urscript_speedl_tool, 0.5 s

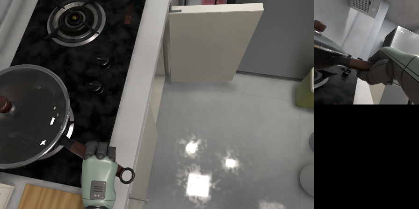R -204 706 151, -11 65 75, 20 -73 66, 0, tips 47 57 140, 27 52 138, 7 38 94, -14 39 77. Base. Camera 1615, -6 93 36, 100 6 0

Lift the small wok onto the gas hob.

speedl(in_tool([0.000, 0.000, 0.000, 0.00, 0.00, 0.00]), a=5)
rq_move(138)
set_thumb([-0.050, -0.089, 0.021])
set_index([0.000, 0.076, 0.022])
set_middle([-0.002, 0.106, 0.106])
set_ring([-0.003, 0.096, 0.127])
set_base([0.000, 0.000, 0.000])
